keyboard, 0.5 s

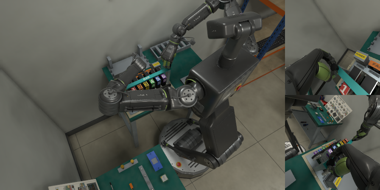R 144 966 815, 1 100 -1, -59 -1 -81, 19, tips 14 28 124, 23 62 125, 6 62 125, -10 42 56, -22 42 51. L -143 968 664, 0 100 1, 100 0 7, 19, tips 16 -29 124, 24 -63 125, 6 -62 124, -10 -43 56, -22 -42 51. Base. Camera 1136, -2 85 53, 100 2 0

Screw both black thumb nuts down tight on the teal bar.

R> d1 w1 q41 z11 thumb -4 -31 9 index 1 19 4 middle 0 18 5 ring 1 0 -1 L> a1 k1 q41 z11 thumb -1 31 9 index 2 -21 5 middle 0 -17 5
